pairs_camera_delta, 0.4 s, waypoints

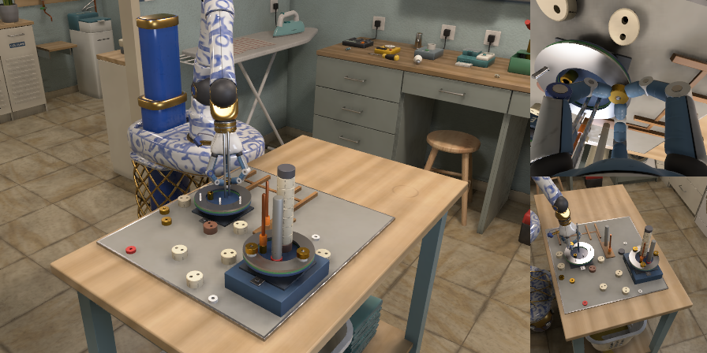R -101 21 1408, 3 96 29, 82 -19 54, 19, tips 0 -19 132, 17 8 131, -12 10 130. Base. Camera 1538, 1 -90 -45

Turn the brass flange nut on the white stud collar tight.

position x=+0 y=-1 z=+1 rotation rx=-0.1 ry=+8.8 rz=+4.6 grip=-14 thumb thumb_x=+0 thumb_y=+17 thumb_z=-12 index index_x=-22 index_y=-11 index_z=-17 middle middle_x=+15 middle_y=-13 middle_z=-14 | base forward=+0 left=+1 turn_left=+0.0
